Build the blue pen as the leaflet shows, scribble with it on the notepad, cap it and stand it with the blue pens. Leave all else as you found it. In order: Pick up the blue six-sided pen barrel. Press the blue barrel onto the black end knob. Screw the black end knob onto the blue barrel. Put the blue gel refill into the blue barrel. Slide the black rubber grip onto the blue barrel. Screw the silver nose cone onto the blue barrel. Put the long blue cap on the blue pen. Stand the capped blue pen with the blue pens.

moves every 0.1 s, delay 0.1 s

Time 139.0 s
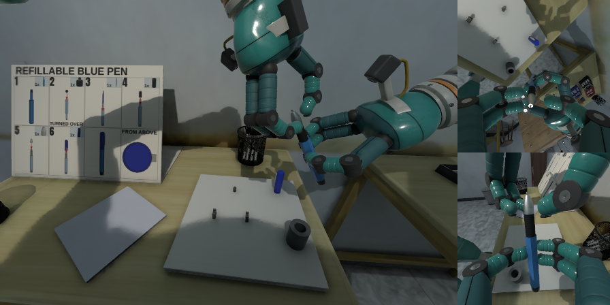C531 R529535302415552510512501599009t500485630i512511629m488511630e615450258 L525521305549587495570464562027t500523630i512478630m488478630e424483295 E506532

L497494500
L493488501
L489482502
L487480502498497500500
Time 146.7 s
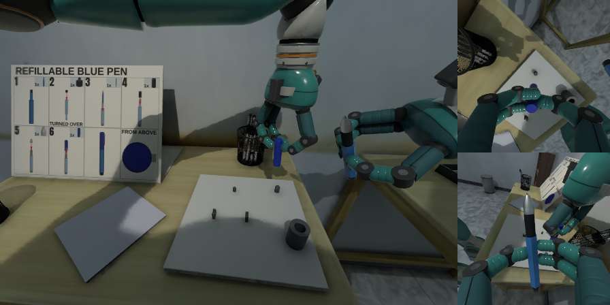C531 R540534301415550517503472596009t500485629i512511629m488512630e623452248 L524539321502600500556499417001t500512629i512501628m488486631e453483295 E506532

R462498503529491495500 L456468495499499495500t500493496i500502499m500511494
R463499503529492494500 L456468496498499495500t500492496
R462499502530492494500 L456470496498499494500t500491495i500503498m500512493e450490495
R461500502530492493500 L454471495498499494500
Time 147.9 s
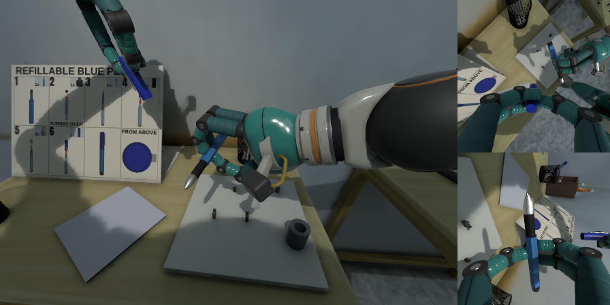C531 R488534306420538547455411496009t500485629i512511629m488512630e604485267 L465505316529596497557481420000t500512629i512503628m488486632e388474280 E506532

R455507503527496486500 L447493495498499493500i500498501m500509495
R454507503526497486500e444502522 L449494495499499494500
R454508503525497485500e440500518 L457495496499499495500
R454508503525497485500e439499513 L467496497499499496500
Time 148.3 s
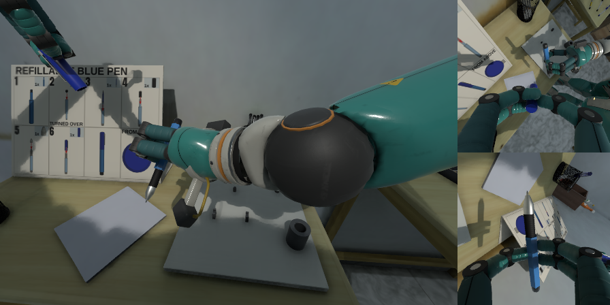C531 R469537308424533556440430460009t500485629i512511629m488512630e582488277 L442502314538592496556473422001t500512630i512502629m488486632e372471263 E506532

R455509503524498484500e439500508 L483498498
R456509504524498484500e439499504 L495500499
R458509504522498484500e442499499
R462509503520499485500e447501494
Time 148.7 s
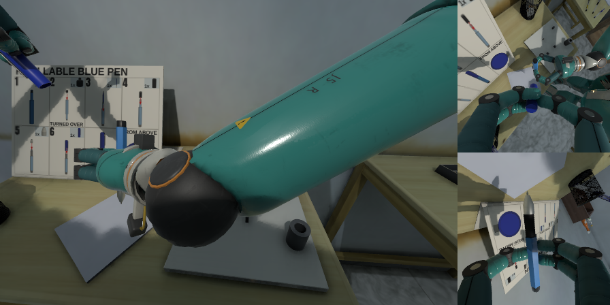C531 R449541310429527564430465437009t500485629i512511629m488512630e556488281 L433501313542591496556471422001t500512630i512501629m488486632e368469256 E506532

R469511502517500488500e456503491
R477514501512500491500
R486515501506500494500
R494516501502500498500
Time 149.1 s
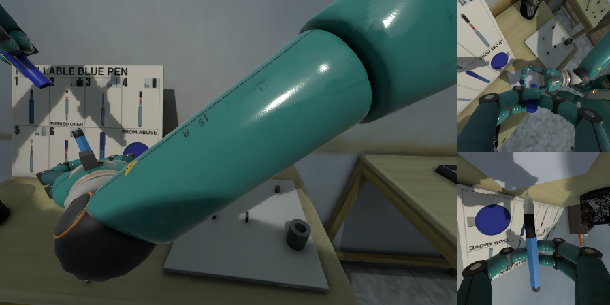C531 R436546311432523570427496431009t500485629i512511629m488512630e537490278 L433501313542591496556471422001t500512630i512501629m488486632e368468256 E506532

R499515500
R500511499
R500506500
hold
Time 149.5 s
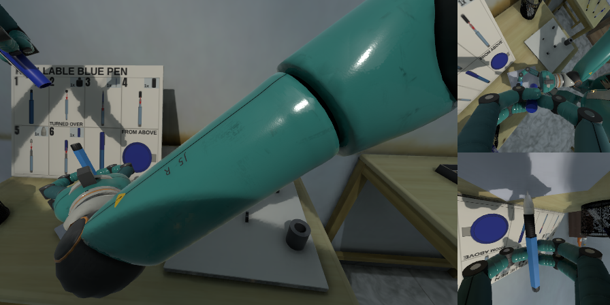C531 R434552311433523570427498431009t500485629i512511629m488512630e534494276 L433501313542591496556471422001t500512630i512501629m488486632e368468256 E506532

hold
hold
R500502500 Lt500497499m500510494
R500504500
hold
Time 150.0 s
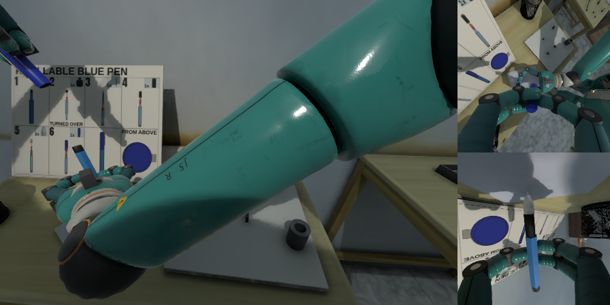C531 R434553312433523570427498431009t500485629i512511629m488512630e534495275 L433501313542591496556471422001t500512630i512501629m488486632e368468256 E506532

R500501500
hold
Lt500496498
hold
R500502500 Lt500495498m500510494
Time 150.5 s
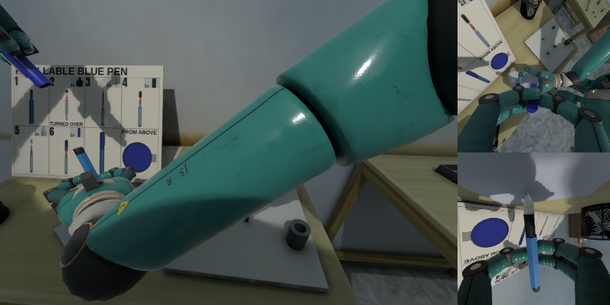C531 R434554311433523570427498431009t500485629i512511629m488512630e534496275 L433501313542591496556471422001t500512630i512501629m488486631e368468256 E506532

R500503500 Li500500499
Li500501499
Lm500511494
hold
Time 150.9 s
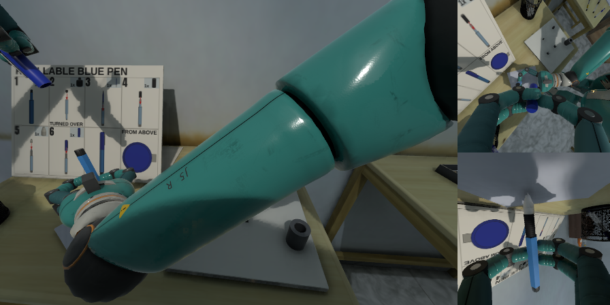C531 R434554312433523570427498431009t500485629i512511629m488512630e534496275 L433501313542591496556471422001t500512630i512502628m488486631e368468256 E506532

Lt500494497
Lm500511493
R500501500
R500503500
Li500501499m500512493
Lt500493497
Li500502499
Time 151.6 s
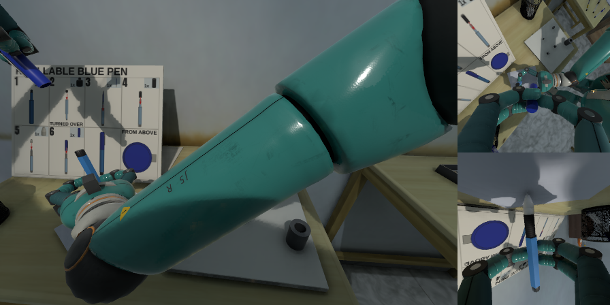C531 R434555312433523570427498431009t500485629i512511629m488512630e533497274 L433501313542591496556471422001t500512630i512502628m488486631e368468256 E506532

hold
R500501499
R497501496
R494500492
R493500490
R493500491e492499497
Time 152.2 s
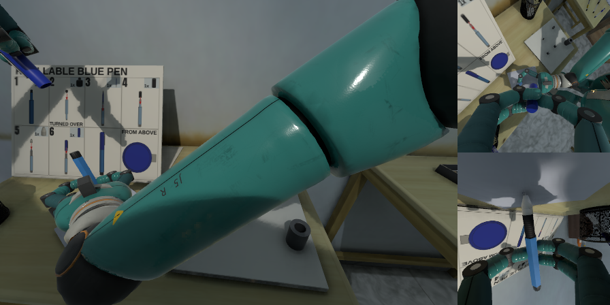C531 R432555310433523570427498431009t500485629i512511629m488512630e532497274 L433501313542591496556471422001t500512630i512502628m488486631e368468256 E506532

R499500498 Lt500493496m500513492
R506500504
R514500511 Lt500492496
R518500513
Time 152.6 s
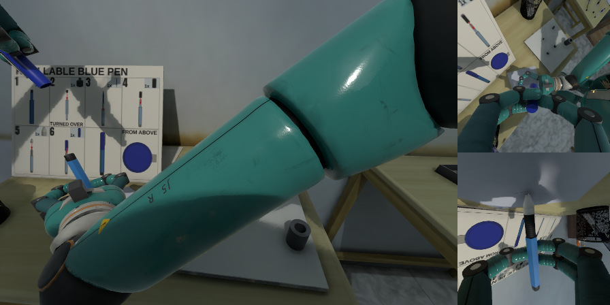C531 R432555309433523570427498431009t500485629i512511629m488512630e532497274 L433501313542591496556471422001t500512630i512502628m488486631e368468256 E506532

R516500512
R511500508
R502500500
R495500494
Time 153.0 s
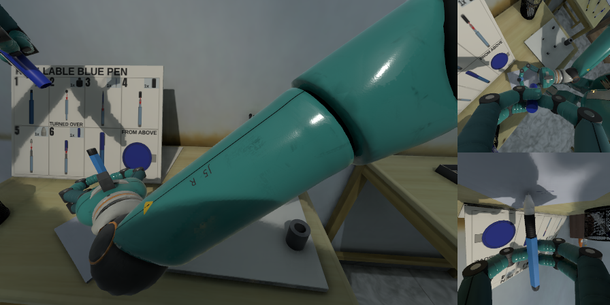C531 R438555313433523570427498431009t500485629i512511629m488512630e537496276 L433501313542591496556471422001t500512630i512502628m488486631e368468256 E506532

R489501487
R487501484e487502495
R488500484
R492500489
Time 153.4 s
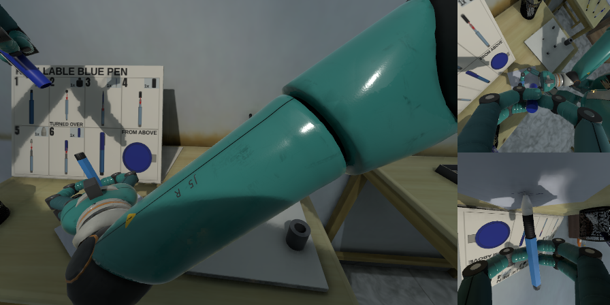C531 R435555308433523570427498431009t500485629i512511629m488512630e534497275 L433501313542591496556471422001t500512630i512502628m488486631e368468256 E506532

R499500497
R507500505
R514500511
R517500514
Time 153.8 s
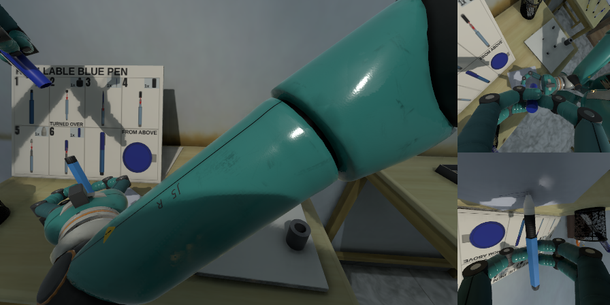C531 R434555307433523570427498431009t500485629i512511629m488512630e533497274 L433501313542591496556471422001t500512630i512502628m488486631e368468256 E506532

R515500512
R510500508
R503500500
R495500493
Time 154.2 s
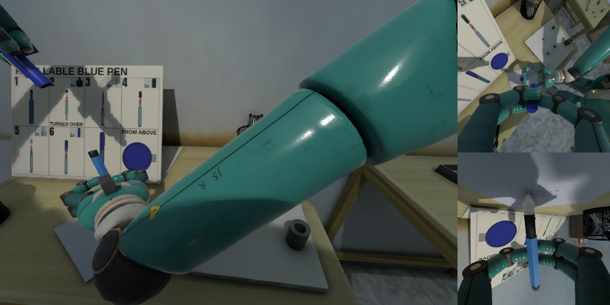C531 R440555311433523570427498431009t500485629i512511629m488512630e539496276 L433501313542591496556471422001t500512630i512502628m488486631e368468256 E506532

R489501487e489501497
R486501483e486502495
R488500484
R491500489
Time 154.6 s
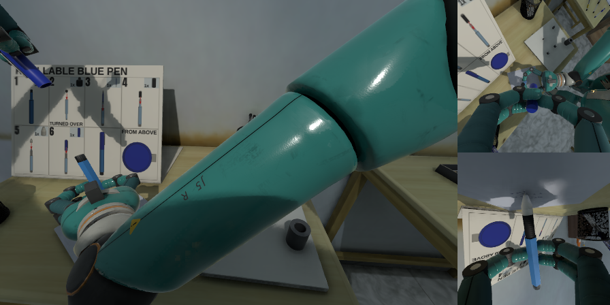C531 R437555307433523570427498431009t500485629i512511629m488512630e535496275 L433501313542591496556471422001t500512630i512502628m488486631e368468256 E506532

R499500498
R507500505
R514500510
R518500513
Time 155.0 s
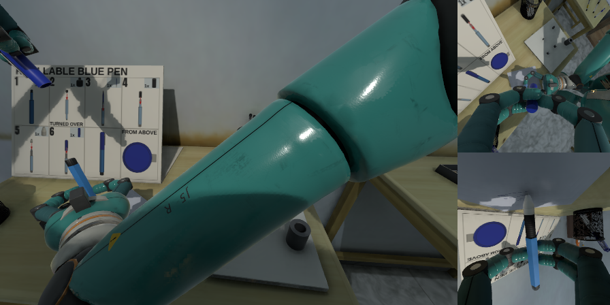C531 R436555305433523570427498431009t500485629i512511629m488512630e535497275 L433501313542591496556471422001t500512630i512502628m488486631e368468256 E506532

R516500512
R511500508
R502500501t500507496m500492495
R495500494
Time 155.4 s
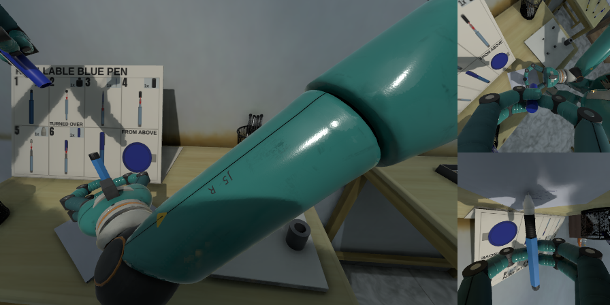C531 R442555309433523570427498431009t500485629i512511629m488512630e540496277 L433501313542591496556471422001t500512630i512502628m488486631e368468256 E506532

R489500487e488501496
R486501483
R487501485
R491501489
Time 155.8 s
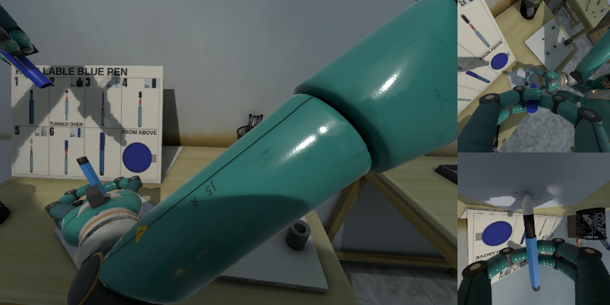C531 R438555305433523570427498431009t500485629i512511629m488511630e537496275 L433501313542591496556471422001t500512630i512502628m488486631e368468256 E506532

R495500493
hold
hold
hold
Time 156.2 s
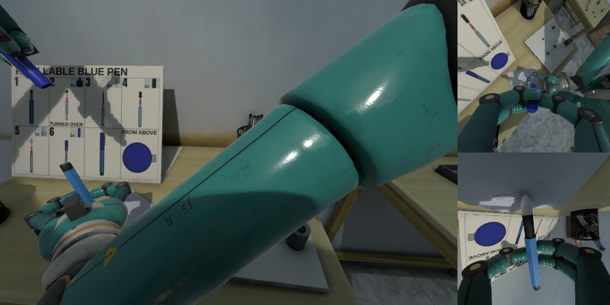C531 R436555302433523570427498431009t500485629i512510629m488511630e535498274 L433501313542591496556471422001t500512630i512502628m488486631e368469256 E506532

R500488500 L506499500
R502477500501499499500 L513499499
R510474502505496493500e507470514 L517499499
R517479501510493487500e508462515 L518499499
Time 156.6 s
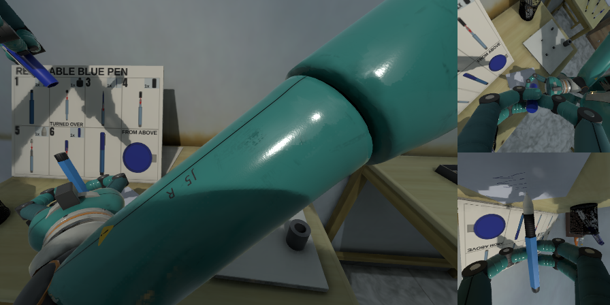C531 R437549302432523570428500430009t500485629i512511629m488511629e536494276 L437501312542591496556471422001t500512630i512502628m488486631e369469258 E506532

R522486501514490482500e509461513 L522498498
R525493501517489480500e508462510 L526498498
R527496501518488480500e507463508 L528499498499501499500
R527496501518487480500m500494497e506464506 L528498498
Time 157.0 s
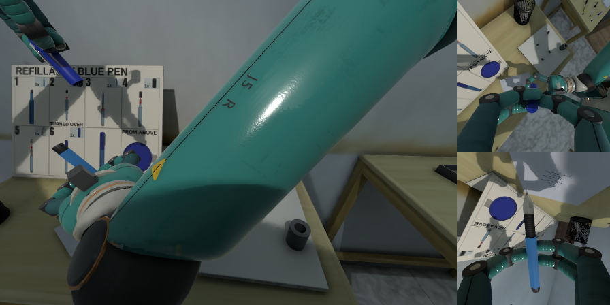C531 R447544302429527565444534424009t500485629i512511629m488511629e540478282 L447500312542591495556471422001t500512630i512502628m488486631e372471263 E506532

R528496502518486480500e505464503 L528498498
R528496501519486480500e503465501 L528498498
R527496501519486481500e504469500 L528498498
R527497501519486482500e515479502 L528500498
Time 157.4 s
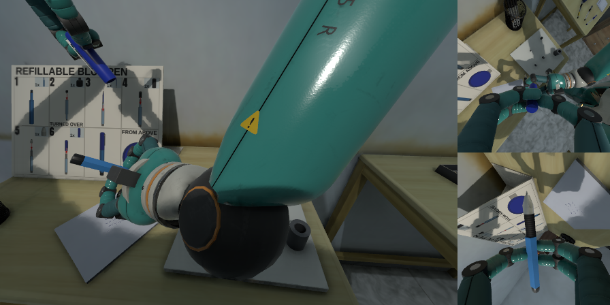C531 R459542302425532558475567430009t500485629i512511629m488511629e542462283 L459499311542590494555469422001t500512630i512502628m488486631e379473271 E506532

R528496502519486482500e528487503 L528500498
R529497501519485483500e536492503 L529500498
R529497501520484484500e538493501 L529500498
R529498501521484484500e539495499 L528501498
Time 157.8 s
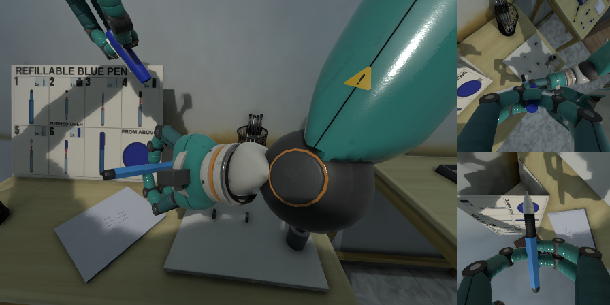C531 R471541302422537550509587451009t500485629i512511629m488511629e552455284 L472499310542590494555469422001t500512630i512502628m488486631e386474278 E506532

R528497501521484484500e541495497 L527501498
R528497501520484485500e541496495 L528501498
R528497501521483485500e543497493 L529502498
R528497501521482486500e543499491 L528502498
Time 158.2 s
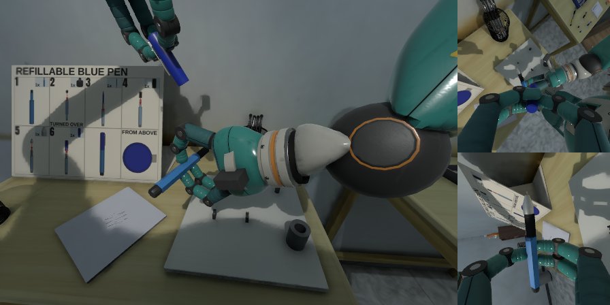C531 R483540302419541543538591485009t500485629i512511629m488511629e569453283 L484499309542590494555469422001t500512630i512502628m488486631e395476284 E506532

R528497501521482487500e544501488 L527503498499500499500
R528496501521483488500e545503484 L528502498
R529496501521482488500e544505481 L528503498
R529497501521481489500e537501482 L528504498
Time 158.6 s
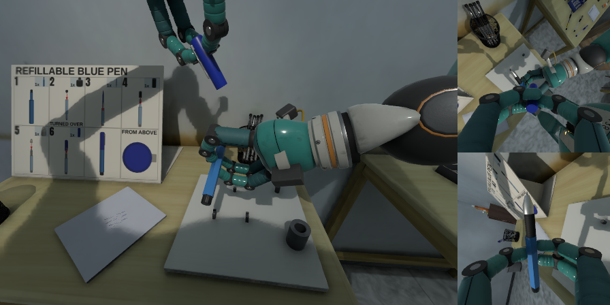C531 R495538302417544535554580526009t500485629i512511629m488511629e588453277 L496500308543590493555468423001t500512630i512502628m488486631e404477289 E506532

R529498501521481489500e534502482 L528505498
R528497501521482490500e530501482 L527503498
R528496501522481491500e517491487 L523503498
R527496501522480492500e504480492 L519502498
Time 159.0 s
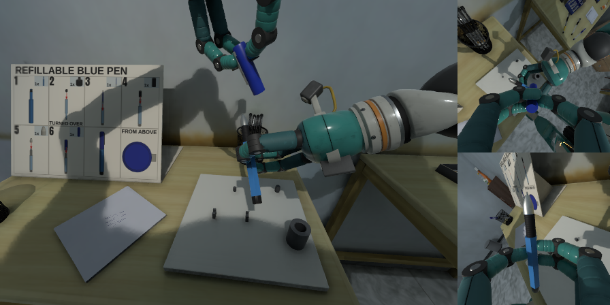C531 R508537302416548526552557563009t500485629i512511629m488511629e603454269 L508502307543590493555468423001t500512630i512502628m488486631e415477293 E506532

R527496500522480492500e502481494 L515504499
R527497500522480492500e506486492 L512504500
R528499500521479493500e507490492 L510505499
R527495501521480494500e504488493 L508501499
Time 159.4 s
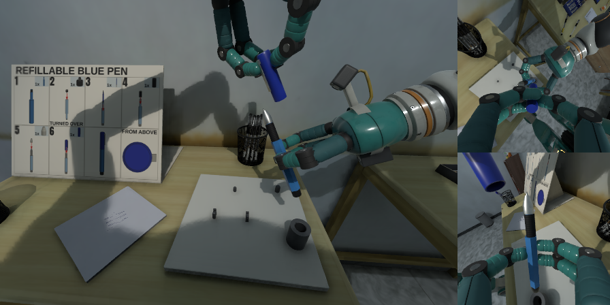C531 R520535302415550517534526590009t500485629i512511629m488511629e606447266 L514504306543590493555468423001t500512630i512502628m488486631e421478295 E506532

R522498499517483495500 L506504499
R516499500513487497500 L505504500
R508498501508493498500 L503501500
R503499500
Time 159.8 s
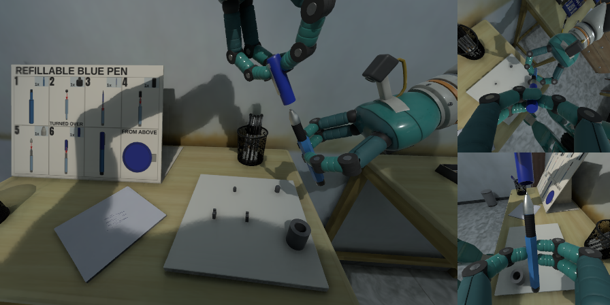C531 R529534302415552510513502599009t500485629i512511629m488511629e607443263 L517505306543590493555468423001t500512630i512502628m488486631e423478295 E506532

hold
hold
L501502499499501499500
L502504499
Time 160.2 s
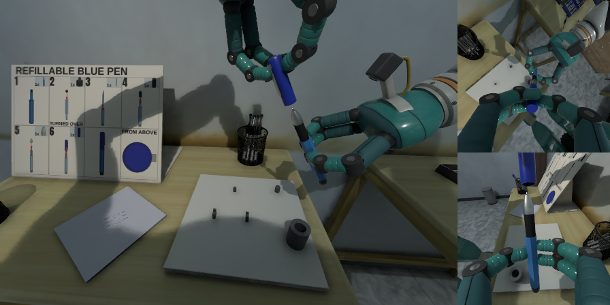C531 R529534302416553510513501599009t500485629i512511629m488511629e607443263 L517505306543590493554468423001t500512630i512502628m488486631e423478295 E506532

L503506499500500499500
L504507499
L504508499
L505509500
